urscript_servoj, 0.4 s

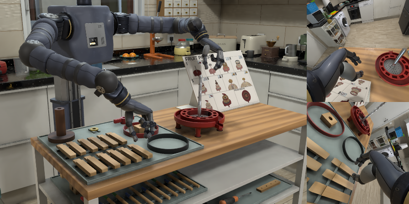R joints 71 50 -83 63 116 -51 -80, 651 -330 77, 25 -8 -97, 30 95 0, 30, tips 15 24 124, 24 69 125, 6 70 125, -10 40 67, -21 39 60. L joints 85 52 -82 101 60 -63 76, 628 205 236, 9 -33 -94, -97 -26 0, 25, tips 15 -27 124, 23 -67 126, 6 -67 125, -10 -40 66, -21 -39 59. Torso joints 808. Base. Camera 1328 -1183 499, -57 78 -27, 81 59 0
servoj([1.2431, 0.8743, -1.4538, 1.0910, 2.0192, -0.8817, -1.3967]) # right
rq_move(174) # right
set_thumb([0.015, 0.024, 0.124]) # right
set_index([0.024, 0.069, 0.125]) # right
set_middle([0.006, 0.070, 0.125]) # right
set_ring([-0.010, 0.040, 0.067]) # right
set_little([-0.021, 0.039, 0.060]) # right
servoj([1.4825, 0.9128, -1.4354, 1.7658, 1.0430, -1.1016, 1.3295]) # left
rq_move(189) # left
set_thumb([0.015, -0.027, 0.124]) # left
set_index([0.023, -0.067, 0.126]) # left
set_middle([0.006, -0.067, 0.125]) # left
set_ring([-0.010, -0.040, 0.066]) # left
set_little([-0.021, -0.039, 0.059]) # left
set_torso([0.808])
set_base([0.000, 0.000, 0.0000])

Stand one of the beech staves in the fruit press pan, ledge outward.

servoj([1.2192, 0.8631, -1.4464, 1.0734, 2.0208, -0.8677, -1.4149]) # right
set_index([0.024, 0.069, 0.126]) # right
set_ring([-0.010, 0.040, 0.066]) # right
set_little([-0.021, 0.039, 0.059]) # right
rq_move(188) # left
set_thumb([0.015, -0.027, 0.125]) # left
set_ring([-0.010, -0.040, 0.065]) # left
set_little([-0.020, -0.039, 0.059]) # left
set_base([0.000, 0.000, 0.0001])
